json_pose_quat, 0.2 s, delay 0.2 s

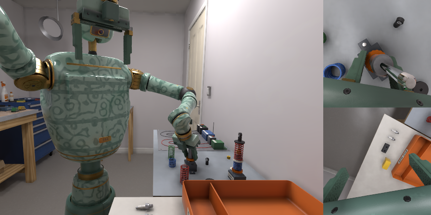R 450 -169 1304, 0 0 -100, 11 99 0, 110. L 433 263 922, 0 47 -88, 100 2 1, 38. Base. Camera 856 -404 1242, -67 73 -13, 74 68 3
{"right": {"position": [0.450, -0.169, 1.304], "rotation": [0.001, -0.057, -0.998, 0.000], "gripper": 0.110}, "left": {"position": [0.433, 0.263, 0.922], "rotation": [0.171, -0.679, -0.692, -0.173], "gripper": 0.038}, "base": [0.000, 0.000, 0.000]}

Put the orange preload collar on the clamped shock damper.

{"right": {"position": [0.451, -0.169, 1.304]}, "left": {"position": [0.433, 0.263, 0.921], "rotation": [0.082, -0.915, -0.323, -0.229], "gripper": 0.029}}
